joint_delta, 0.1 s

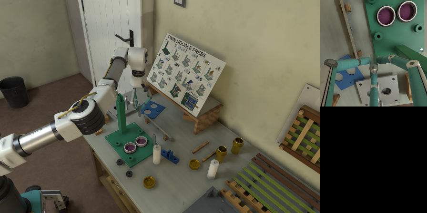R joints 123 9 -92 65 105 -97 -97, 749 16 148, 0 1 -100, -90 44 0, 12, tips 0 -12 198, 10 6 199, -11 7 199. Torso joints 154. Base. Camera 442 -853 929, 34 69 -64, 91 -41 4

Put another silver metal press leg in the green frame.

R488578483602492529519488t500514495i480488491m519489492 B500500500
